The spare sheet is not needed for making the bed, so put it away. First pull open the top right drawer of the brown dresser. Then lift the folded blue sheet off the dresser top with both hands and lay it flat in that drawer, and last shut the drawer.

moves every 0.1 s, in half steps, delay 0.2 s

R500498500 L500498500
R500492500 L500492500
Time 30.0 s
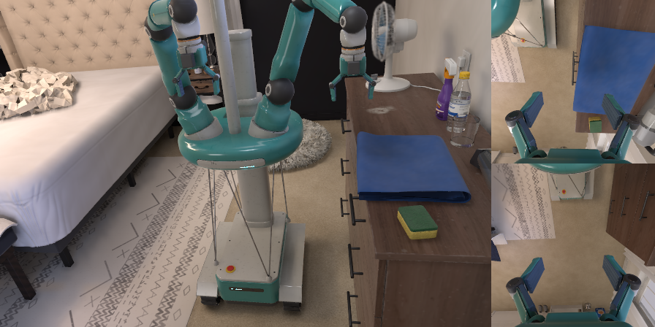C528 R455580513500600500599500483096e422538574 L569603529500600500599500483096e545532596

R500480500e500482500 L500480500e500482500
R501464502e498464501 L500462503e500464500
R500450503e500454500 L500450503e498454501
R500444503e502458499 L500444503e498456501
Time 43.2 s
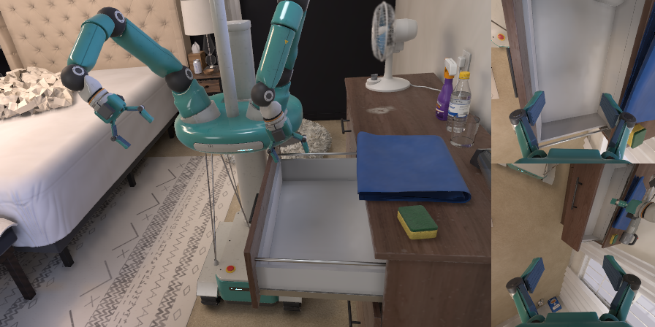C528 R409601500563577489577438513096e383530573 L522641519531595507594470485093e530528546

L606478488497502510500
L608484487498502511500
L610492487498502511500
L610496487497502510500
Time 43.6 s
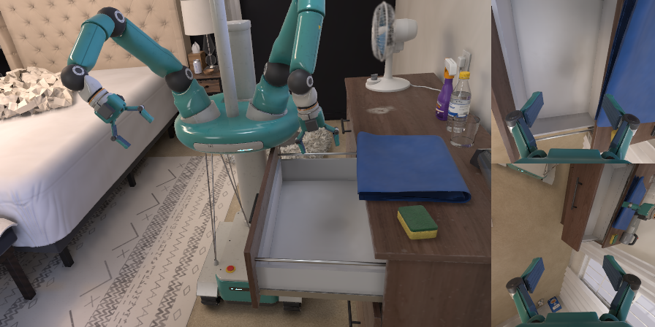C528 R409601500563577489577438513096e383530573 L545636517523597505596478484096e545524558

L609498488497502510500
L609498488498504511500
L610500487497504512500
L610502487497504512500
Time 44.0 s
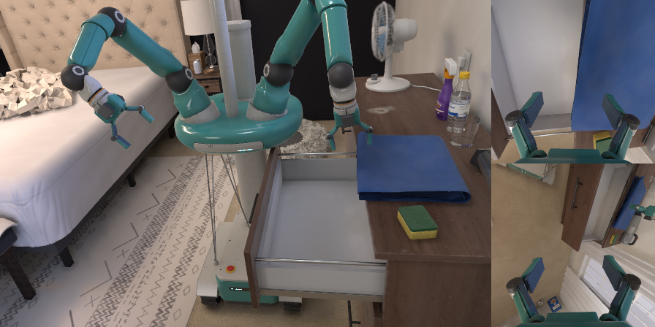C528 R409601500563577489577438513096e383530573 L569635514514599503598487483096e554526563

L609500488497502510500
L602502489497502510500
L587508492499504508500
L567514492499502506500
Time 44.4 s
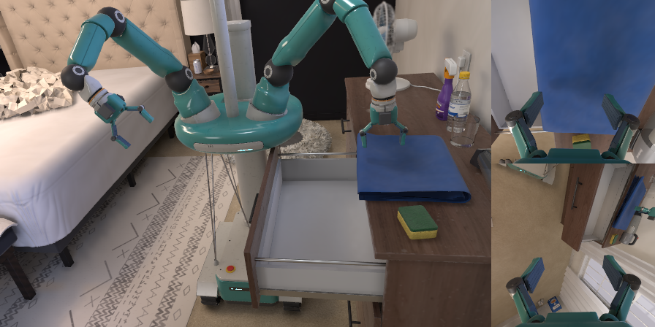C528 R409601500563577489578438513096e383530573 L592636511505600501598495482096e563532562

L542522496498502504500
L522526499
L507526500
L500522500
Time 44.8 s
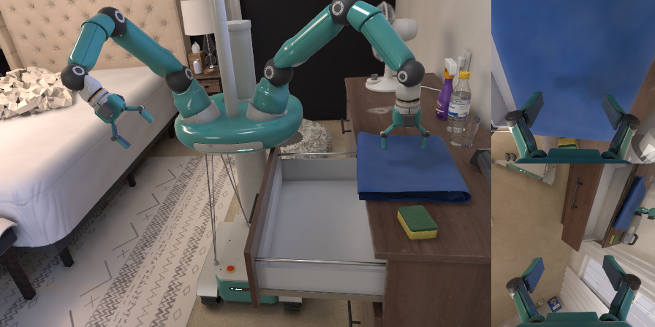C528 R409601500563577489578438513096e383530573 L604640510500600500598500480096e570540559

L498516501
L500508500
L501502502
hold
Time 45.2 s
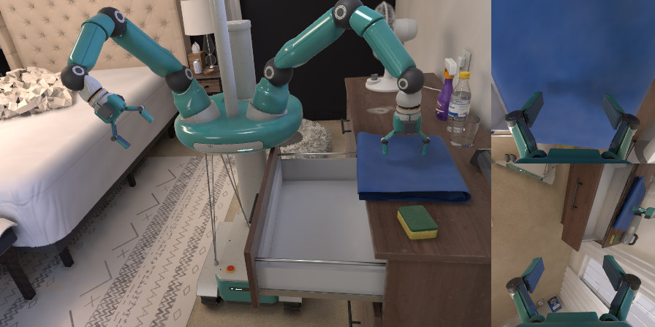C528 R409601500563577489578438513096e383530573 L605645510500600500598500480096e572543557

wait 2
L500500500
L500504500
L500510500
L500514500
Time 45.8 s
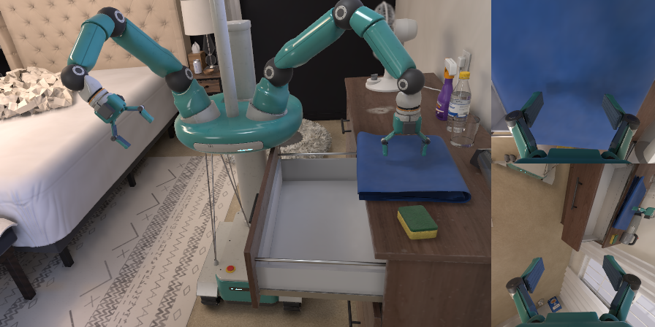C528 R409601500563577489578438513096e383530573 L605645510500600500598500480096e572544557

L500516500
hold
hold
L500514500
hold
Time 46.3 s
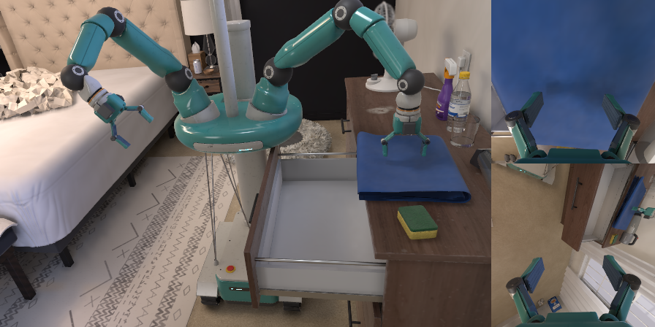C528 R409601500563577489577438513096e383530573 L605646510500600500598500480096e572544557

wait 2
L498514501
L494516502500498500500
L487516502
L474516505500494500500
L461516504501492502500
L456514505502492503500
